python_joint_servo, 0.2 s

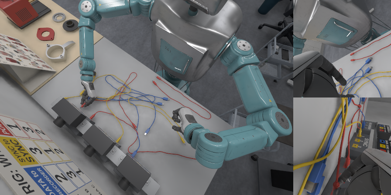R joints 89 55 -103 92 32 -5 -18, 661 -246 38, 81 -9 -58, 11 99 -1, 0, tips 11 37 124, 17 57 126, 7 45 62. L joints 105 49 -73 88 131 -100 -101, 486 208 253, 18 -25 -95, 81 58 0, 12, tips 15 -28 124, 15 -66 126, 6 -43 74. Torso joints 193. Base. Camera 659 174 809, -31 -20 -93, -62 78 4
right.servo_j([1.545, 0.966, -1.792, 1.610, 0.563, -0.082, -0.319])
right.gripper.move(0.000)
right.move_thumb(0.011, 0.037, 0.124)
right.move_index(0.017, 0.057, 0.126)
right.move_middle(0.007, 0.045, 0.062)
left.servo_j([1.837, 0.856, -1.270, 1.538, 2.291, -1.737, -1.760])
left.gripper.move(0.012)
left.move_thumb(0.015, -0.028, 0.124)
left.move_index(0.015, -0.066, 0.126)
left.move_middle(0.006, -0.043, 0.074)
torso.move(0.193)
base.move(0.000, 0.000, 0.000)

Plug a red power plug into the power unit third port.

right.servo_j([1.550, 0.961, -1.798, 1.602, 0.566, -0.079, -0.318])
right.move_thumb(0.014, 0.050, 0.121)
right.move_index(0.018, 0.043, 0.121)
right.move_middle(0.007, 0.045, 0.063)
left.move_thumb(0.016, -0.027, 0.124)
left.move_index(0.015, -0.066, 0.125)
left.move_middle(0.007, -0.044, 0.074)
